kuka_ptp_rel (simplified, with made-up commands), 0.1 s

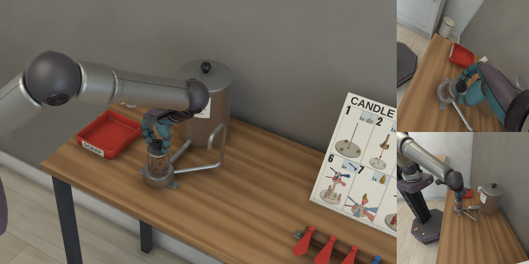R joints 33 49 35 77 9 74 -114, 551 -7 129, 0 -1 -100, -26 97 -1, 40, tips 15 19 124, 24 74 125, 6 74 125, -10 41 60, -21 40 55. Torso joints 671. Base. Camera 97 -1059 1133, 37 67 -64, 89 -45 3

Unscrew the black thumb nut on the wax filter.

PTP_REL {A1 0.48, A2 -3.39, A3 -0.95, A4 5.42, A5 4.30, A6 -8.95, A7 6.48}
GRIP(41.2)
SET_ring({ring_x 0.0, ring_y 0.3, ring_z 2.3})
SET_little({little_x 0.2, little_y -0.6, little_z 1.2})
